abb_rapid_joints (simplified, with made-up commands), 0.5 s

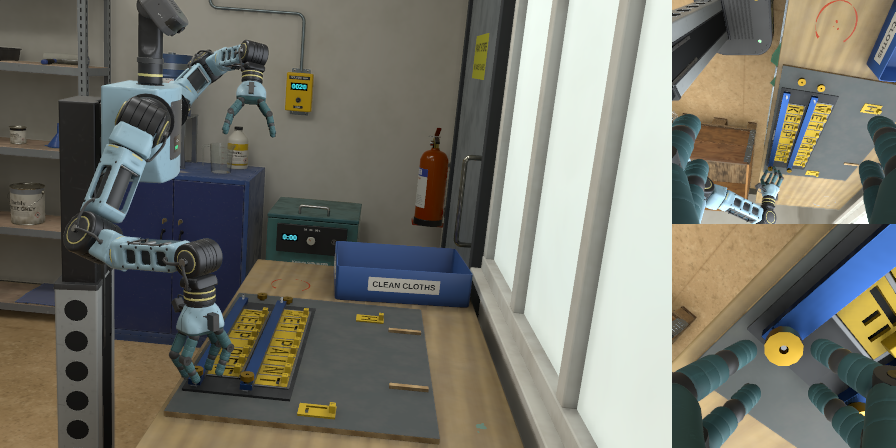R joints -23 23 47 101 32 -94 -75, 242 -568 55, 6 -5 -100, 79 62 1, 37, tips 18 -26 131, 19 26 131, -19 26 131, -19 -26 131. L joints 149 66 -114 132 -44 80 64, 302 140 444, -1 -34 -94, 100 0 -1, 112, tips 19 66 131, 19 -66 131, -19 -66 131, -19 66 131. Torso joints 846. Base. Camera 330 -1801 652, 12 97 -23, 99 -10 7
T_ROB_R: MoveAbsJ [-22.8,22.8,47.1,100.8,31.9,-94.3,-75.0], v10, fine, tool0;
T_ROB_R: g_MoveTo 36.5;
T_ROB_R: Set_thumb [18.4,-26.3,130.8];
T_ROB_R: Set_index [18.6,26.4,131.3];
T_ROB_R: Set_middle [-18.6,26.2,130.9];
T_ROB_R: Set_ring [-18.6,-25.8,131.2];
T_ROB_L: MoveAbsJ [148.9,65.6,-114.3,132.4,-43.9,79.6,63.7], v10, fine, tool0;
T_ROB_L: g_MoveTo 111.7;
T_ROB_L: Set_thumb [18.6,66.1,131.0];
T_ROB_L: Set_index [18.6,-66.1,131.1];
T_ROB_L: Set_middle [-18.6,-66.1,131.0];
T_ROB_L: Set_ring [-18.6,66.1,131.0];
Set_torso [846.1];
Set_base [0.0,0.0,0.0];

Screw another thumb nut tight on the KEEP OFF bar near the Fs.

T_ROB_R: MoveAbsJ [-33.1,33.5,41.0,99.6,48.6,-87.9,-129.2], v100, fine, tool0;
T_ROB_R: g_MoveTo 36.3;
T_ROB_R: Set_thumb [18.4,-26.1,130.8];
T_ROB_R: Set_index [18.6,26.5,131.2];
T_ROB_R: Set_middle [-18.6,25.5,131.3];
T_ROB_R: Set_ring [-18.6,-25.5,131.3];
Set_base [0.0,-0.1,0.0];
